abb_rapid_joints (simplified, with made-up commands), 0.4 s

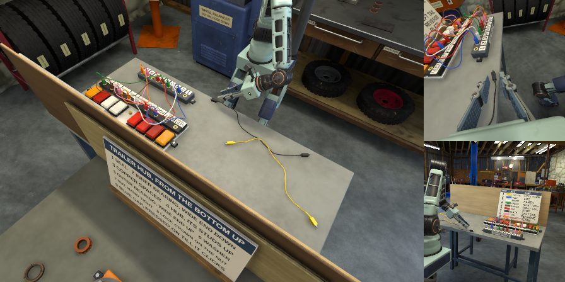R joints -19 26 17 118 -56 77 -33, 432 19 52, 18 -77 -61, -97 -23 0, 28. Torso joints 243. Base. Camera 1159 420 836, -50 -31 -81, -56 83 3
MoveAbsJ [-19.0,25.6,17.2,117.8,-56.1,76.6,-33.3], v10, fine, tool0;
g_MoveTo 27.7;
Set_torso [243.2];
Set_base [0.0,0.0,0.0];

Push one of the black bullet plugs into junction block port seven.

MoveAbsJ [-17.4,26.9,15.8,119.7,-59.0,72.7,-31.9], v80, fine, tool0;
Set_base [0.2,0.1,0.0];
